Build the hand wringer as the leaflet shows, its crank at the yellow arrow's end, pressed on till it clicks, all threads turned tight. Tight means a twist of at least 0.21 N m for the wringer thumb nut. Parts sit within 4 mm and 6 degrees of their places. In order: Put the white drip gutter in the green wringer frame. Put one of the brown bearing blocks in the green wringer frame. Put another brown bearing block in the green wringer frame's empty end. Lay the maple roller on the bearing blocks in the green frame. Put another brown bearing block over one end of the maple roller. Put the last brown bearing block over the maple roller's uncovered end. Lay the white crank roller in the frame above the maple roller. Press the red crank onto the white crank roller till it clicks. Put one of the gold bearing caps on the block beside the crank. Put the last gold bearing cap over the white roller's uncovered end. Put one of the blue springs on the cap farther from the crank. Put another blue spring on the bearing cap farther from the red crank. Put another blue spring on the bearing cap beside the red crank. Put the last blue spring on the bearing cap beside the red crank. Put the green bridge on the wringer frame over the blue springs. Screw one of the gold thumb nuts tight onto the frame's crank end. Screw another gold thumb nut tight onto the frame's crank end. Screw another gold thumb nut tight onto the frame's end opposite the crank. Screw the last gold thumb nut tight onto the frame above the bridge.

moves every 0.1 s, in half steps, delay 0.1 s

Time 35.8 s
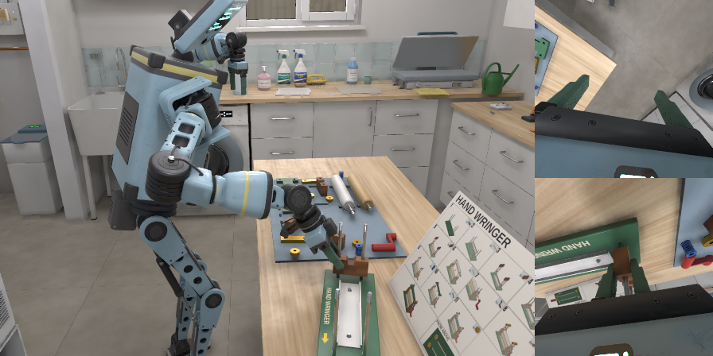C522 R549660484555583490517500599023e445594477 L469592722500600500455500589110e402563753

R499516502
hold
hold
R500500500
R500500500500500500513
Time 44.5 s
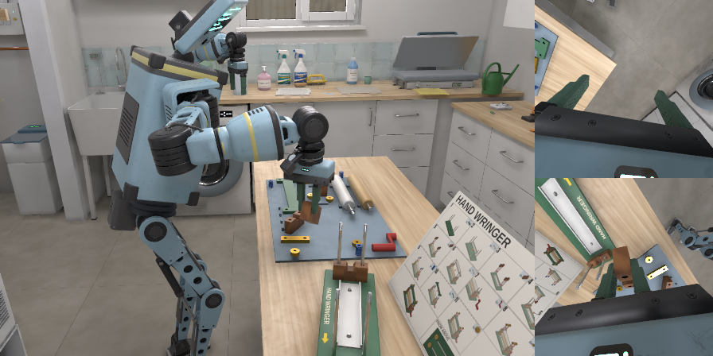C522 R527619480500600500413500549023e450576475 L469591722500600500455500589110e402563753

R517500378503570490500e508502500
R521498379505570481500e504508501
R522500382508566469500e498518501
R525500387507562460500e494526500
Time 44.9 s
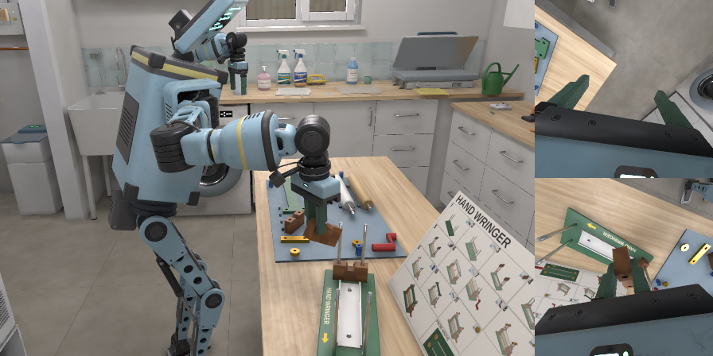C522 R530618451511599503456502590023e452576475 L469592722500600500455500589110e402563753

R524498390508558455500e489532501
R524498399506554454500e491534502
R520498410505548458500
R518498426504540464500
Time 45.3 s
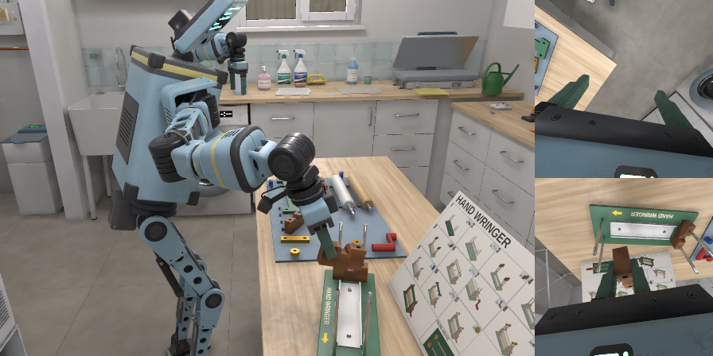C522 R534618431538592499493504600023e451581475 L469592722500600500455500589110e402563753

R512504447503528474500
R509512467500516484500
R506510485
R503504497499502498500
